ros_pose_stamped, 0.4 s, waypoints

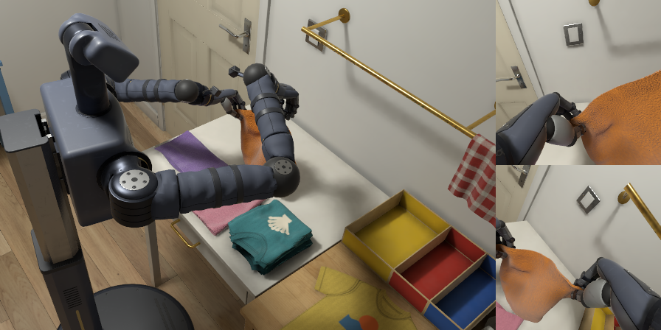R 590 49 1125, 13 -9 -99, 91 42 8, 0, tips 15 40 125, 20 53 126, 4 51 126, -13 47 122, -27 49 109. L 546 221 1006, 44 -36 -82, -83 -52 -22, 0, tips 17 -42 123, 22 -57 125, 4 -53 125, -13 -50 122, -27 -52 109. Base. Camera -91 -1002 2095, 35 63 -69, 90 -44 6
right_pose: {position: {x: 0.5898, y: 0.0493, z: 1.1253}, orientation: {x: 0.539, y: 0.839, z: -0.004, w: 0.077}}
right_gripper: {position: 0.0000}
right_thumb: {thumb_x: 0.0146, thumb_y: 0.0401, thumb_z: 0.1255}
right_index: {index_x: 0.0202, index_y: 0.0534, index_z: 0.1265}
right_middle: {middle_x: 0.0044, middle_y: 0.0509, middle_z: 0.1259}
right_ring: {ring_x: -0.0129, ring_y: 0.0470, ring_z: 0.1216}
right_little: {little_x: -0.0272, little_y: 0.0490, little_z: 0.1092}
left_pose: {position: {x: 0.5457, y: 0.2210, z: 1.0055}, orientation: {x: 0.820, y: -0.490, z: 0.294, w: 0.041}}
left_gripper: {position: 0.0000}
left_thumb: {thumb_x: 0.0169, thumb_y: -0.0418, thumb_z: 0.1233}
left_index: {index_x: 0.0221, index_y: -0.0567, index_z: 0.1253}
left_middle: {middle_x: 0.0036, middle_y: -0.0530, middle_z: 0.1249}
left_ring: {ring_x: -0.0125, ring_y: -0.0502, ring_z: 0.1220}
left_little: {little_x: -0.0274, little_y: -0.0523, little_z: 0.1092}
base: {forward: 0.0000, left: 0.0000, turn_left: 0.000}

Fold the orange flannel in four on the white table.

right_pose: {position: {x: 0.5933, y: 0.0408, z: 1.1049}, orientation: {x: 0.540, y: 0.838, z: -0.002, w: 0.075}}
right_thumb: {thumb_x: 0.0176, thumb_y: 0.0677, thumb_z: 0.1139}
right_index: {index_x: 0.0193, index_y: 0.0356, index_z: 0.1200}
right_middle: {middle_x: 0.0049, middle_y: 0.0436, middle_z: 0.1223}
right_ring: {ring_x: -0.0128, ring_y: 0.0475, ring_z: 0.1216}
right_little: {little_x: -0.0271, little_y: 0.0490, little_z: 0.1092}
left_pose: {position: {x: 0.5446, y: 0.2372, z: 1.0249}, orientation: {x: 0.794, y: -0.574, z: 0.201, w: 0.010}}
left_thumb: {thumb_x: 0.0179, thumb_y: -0.0618, thumb_z: 0.1143}
left_index: {index_x: 0.0207, index_y: -0.0447, index_z: 0.1209}
left_middle: {middle_x: 0.0044, middle_y: -0.0482, middle_z: 0.1229}
left_ring: {ring_x: -0.0125, ring_y: -0.0508, ring_z: 0.1220}
left_little: {little_x: -0.0273, little_y: -0.0516, little_z: 0.1091}
